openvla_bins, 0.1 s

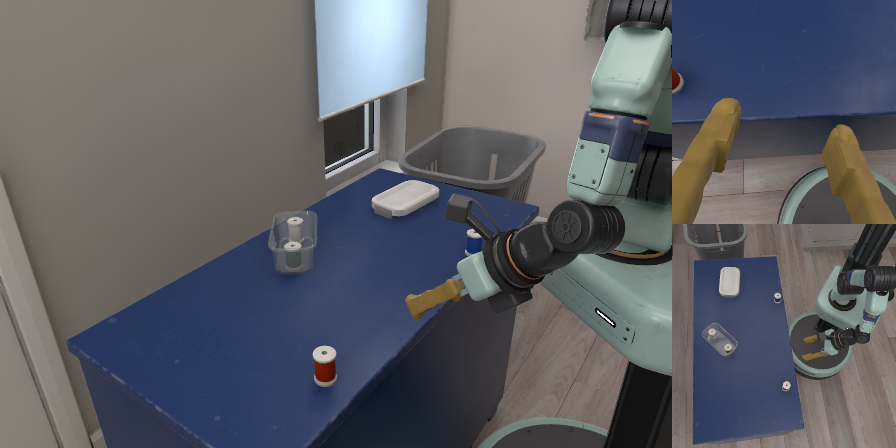R 132 93 688, -47 40 79, 79 -21 58, 60. Camera 502, -3 -89 -46

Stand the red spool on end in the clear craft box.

124 128 127 118 126 117 153
